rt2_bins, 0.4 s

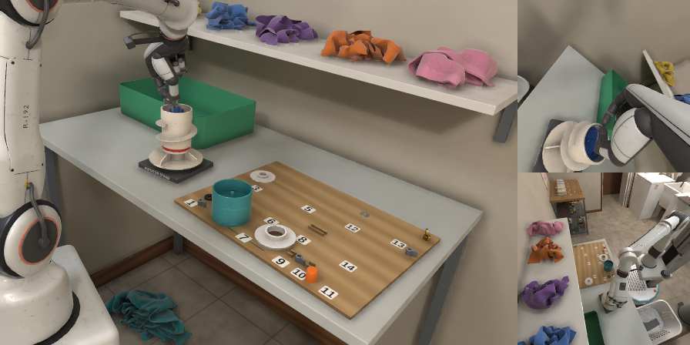R 510 401 197, 23 -1 -97, 7 100 1, 0, tips 24 51 155, 26 79 157, 9 64 91, -15 60 81, -31 59 74. Base. Camera 19 -666 572, 54 71 -44, 82 -57 8

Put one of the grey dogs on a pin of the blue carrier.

0 128 128 120 128 128 128 255 128 128 128 128 128 128 128 128 128 128 128 128 128 128 128 128 128 128
